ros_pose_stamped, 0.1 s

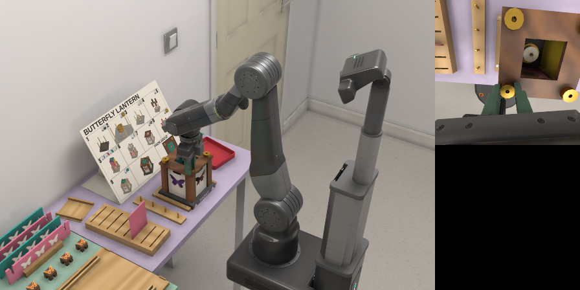R 421 -61 162, 0 0 -100, 16 -99 0, 22. Base. Camera -444 1200 1378, 42 -69 -59, -85 -52 1
pose: {position: {x: 0.4210, y: -0.0605, z: 0.1619}, orientation: {x: -0.997, y: -0.078, z: -0.001, w: 0.001}}
gripper: {position: 0.0223}
base: {forward: 0.0000, left: 0.0000, turn_left: 0.000}

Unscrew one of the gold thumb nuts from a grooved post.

pose: {position: {x: 0.4214, y: -0.0606, z: 0.1625}, orientation: {x: -0.946, y: -0.325, z: -0.001, w: 0.001}}
gripper: {position: 0.0004}
base: {forward: 0.0000, left: -0.0001, turn_left: 0.000}
